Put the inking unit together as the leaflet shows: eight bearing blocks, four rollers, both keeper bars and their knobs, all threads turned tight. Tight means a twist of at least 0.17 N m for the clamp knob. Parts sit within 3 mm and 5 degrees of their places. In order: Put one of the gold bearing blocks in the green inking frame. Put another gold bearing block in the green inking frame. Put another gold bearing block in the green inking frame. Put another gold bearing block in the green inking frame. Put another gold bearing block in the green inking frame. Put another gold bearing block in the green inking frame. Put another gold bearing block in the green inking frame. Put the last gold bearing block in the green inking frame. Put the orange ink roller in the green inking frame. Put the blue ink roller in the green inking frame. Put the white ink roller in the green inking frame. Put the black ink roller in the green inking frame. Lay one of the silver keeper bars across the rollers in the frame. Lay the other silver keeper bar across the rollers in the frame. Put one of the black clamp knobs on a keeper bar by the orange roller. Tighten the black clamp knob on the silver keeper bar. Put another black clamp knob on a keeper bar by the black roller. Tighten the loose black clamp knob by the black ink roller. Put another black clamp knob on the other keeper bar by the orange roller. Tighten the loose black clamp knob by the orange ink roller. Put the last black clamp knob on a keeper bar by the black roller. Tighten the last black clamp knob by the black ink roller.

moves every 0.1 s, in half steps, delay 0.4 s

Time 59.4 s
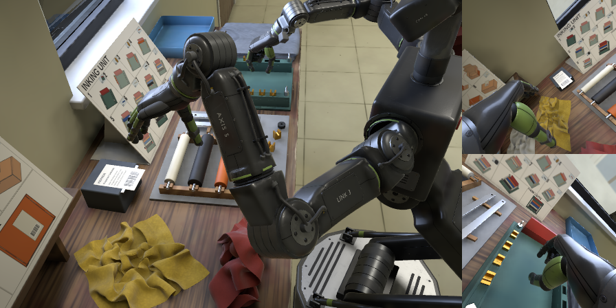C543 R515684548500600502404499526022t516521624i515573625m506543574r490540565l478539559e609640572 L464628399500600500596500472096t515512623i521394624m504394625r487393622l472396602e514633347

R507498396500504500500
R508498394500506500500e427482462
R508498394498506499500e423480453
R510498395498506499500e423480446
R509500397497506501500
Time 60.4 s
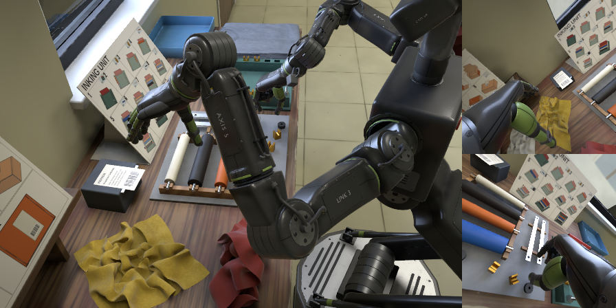C543 R518684493500600501407500536022t516521624i515573625m506543574r490540566l478539559e578633555 L464628399500600500596500472096t515512623i521394624m504394625r487393622l472396602e514633347

R503528488500506500500e484508479
R504514498
hold
hold
hold
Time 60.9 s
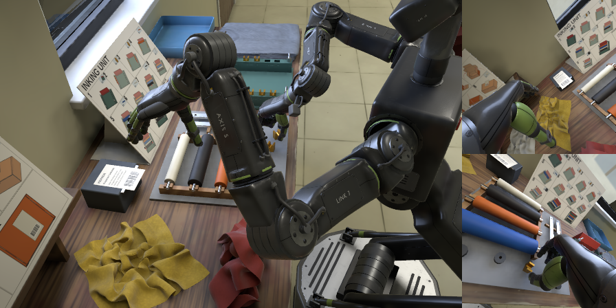C543 R519693476501600501409500541022t516521624i515573625m506543574r490540566l478539559e562637539 L464628399500600500596500472096t515512623i521394624m504394625r487393622l472396602e514633347

R502510501t500505500i500496500
R501522503
R502524501499498502500
R502518501t499504500i499496500
R503514502t499504500
R502508501i500497500
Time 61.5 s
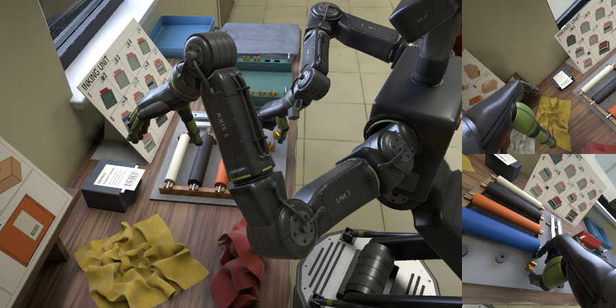C543 R519695475501600501409500542021t516521624i515572625m506543574r490540566l478539559e562637539 L464628399500600500596500472096t515512623i521394624m504394625r487393622l472396602e514633347

Rt500504500i500496500
R502500501t500504500i500496500
Rt500504500i500496500
Rt500504500i500498500
R503494499t501503499i501496499
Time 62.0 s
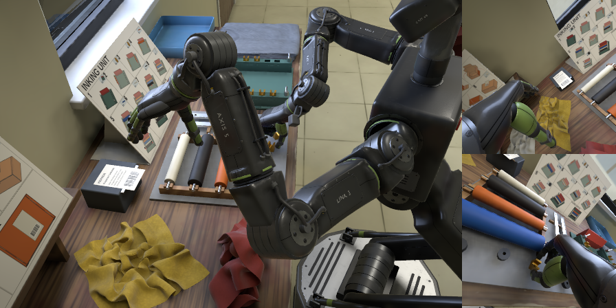C543 R519700476500600500409500541011t515529624i515566625m506543574r490540566l478539559e562640539 L464628399500600500596500472096t515512623i521394624m504394625r487393622l472396602e514633347

R503474502498498499500t501510497i502490497m500500498r500500498l501501498
R503450506497496498500t502515494i503484494m500500497r500500497
R502426524496496500500t501516494i502484494m500500497l501501497
R502416548496494500500t501516495i502484495m500500497r500500497
R504432576494494499500m500500497r500500497l500500498e567470569
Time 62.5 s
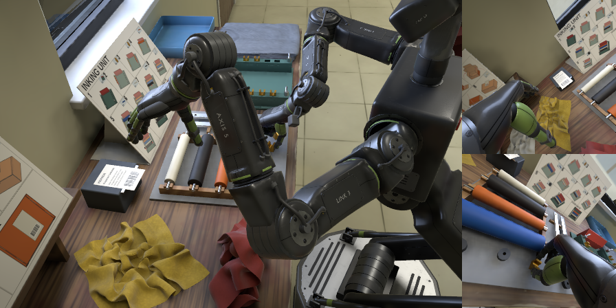C543 R519699476500600500409500541007t515532625i515564625m506543574r490540566l478539559e562640540 L464628399500600500596500472096t515512623i521394624m504394625r487393622l472396602e514633347

R506458598495494497500m500500497l500500498
R506480610495494497500m500500497r500500497l500500498
R507494612494494499500
R506498614494494499500m500500497r500501497l500501498
R506498614497494498500
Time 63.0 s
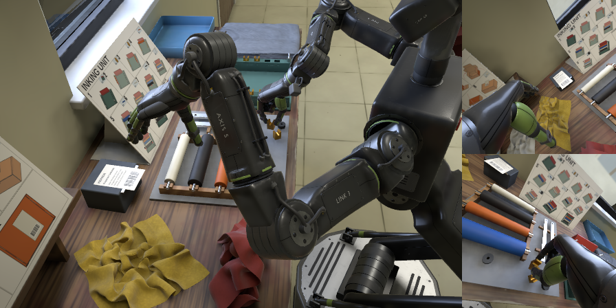C543 R519682488501600495407503536005t515533624i515562625m506544569r490540561l479540556e576633554 L464628399500600500596500472096t515512623i521394624m504394625r487393622l472396602e514633347

R505498611497494498500t502516495m500500497r500501498l500501498e584516539
R505498611496494500500e578512529
R507498612496494500500
R507498612494494499500m500501498r500501499l500501499
R506496614495494497500
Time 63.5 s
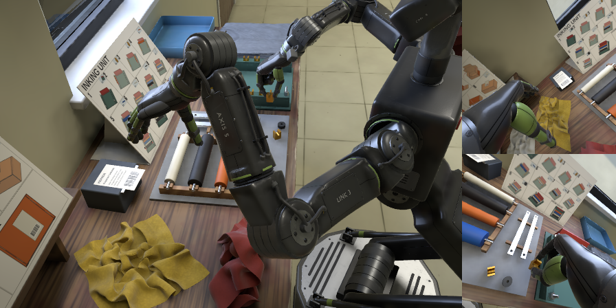C543 R520681515504600491405506531005t515533624i515562625m506544566r490541558l478541553e596638567 L464628399500600500596500472096t515512623i521394624m504394625r487393622l472396602e515633347

R506498614497494498500
R507498612496492500500
R507498612497492498500e517506503
R505500611497494498500e504500500
R505502611497494498500
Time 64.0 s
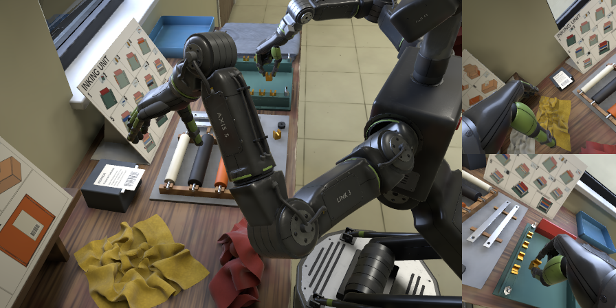C543 R522681549507599486404510525005t515533624i515562625m507545563r490542556l478542551e615643573 L464628399500600500596500472096t515512623i521394624m504394625r487393622l472396602e514633347

R505512602497494498500
R504520588497494498500
R504528558497494498500
R502526529497494498500
R502516508
